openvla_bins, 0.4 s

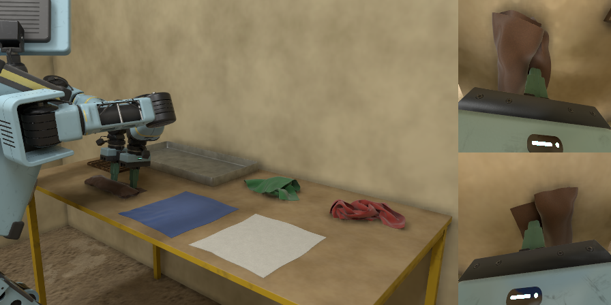R -363 122 1639, -11 98 14, -64 4 -77, 0. L -455 101 1712, -10 99 14, 64 -4 77, 0. Base. Camera 1366, 1 -97 -26

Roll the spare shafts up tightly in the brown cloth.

127 136 130 128 128 128 0 128 136 129 128 128 128 0 128 128 128
